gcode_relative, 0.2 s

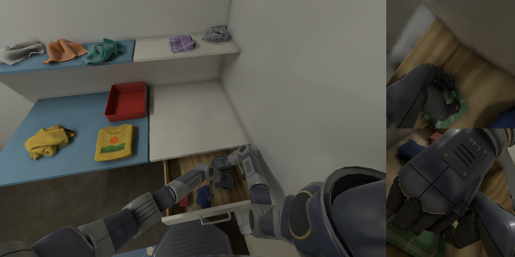R 407 -227 606, 8 -4 -100, 10 99 -3, 30, tips 15 25 124, 21 69 125, 4 69 125, -12 69 122, -28 71 109. L 319 -219 605, 7 0 -100, 22 98 2, 30, tips 15 -24 124, 21 -69 125, 4 -69 125, -12 -69 122, -27 -71 109. Base. Head -10 52. Camera 106 -23 1441, 61 -10 -79, -17 -98 -1

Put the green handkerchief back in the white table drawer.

T1 G91 G1 X0.4 Y2.6 Z-0.1 A0.0 B0.0 C0.0 S28.8
T2 G91 G1 X0.7 Y3.0 Z0.7 A0.0 B0.0 C0.0 S28.8
